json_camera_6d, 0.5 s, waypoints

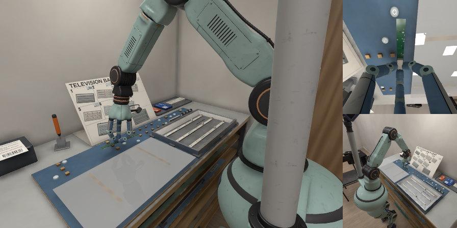R -214 101 725, -14 96 25, 30 28 -91, 8, tips 0 -13 146, 12 7 146, -8 5 144. Base. Camera 440, 1 -93 -37
{"arm": {"position": [-0.214, 0.101, 0.725], "rotation": [0.943, 0.052, 0.328, 0.302, 0.277, -0.912], "gripper": 0.008, "thumb": [0.000, -0.013, 0.146], "index": [0.012, 0.007, 0.146], "middle": [-0.008, 0.005, 0.144]}, "base": [0.000, 0.000, 0.000]}

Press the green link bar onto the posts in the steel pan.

{"arm": {"position": [-0.118, 0.069, 0.793], "rotation": [0.990, 0.139, 0.034, -0.008, 0.297, -0.955], "gripper": 0.000, "thumb": [0.000, -0.003, 0.141], "index": [0.002, -0.004, 0.139], "middle": [0.000, 0.001, 0.140]}, "base": [0.000, 0.000, 0.000]}
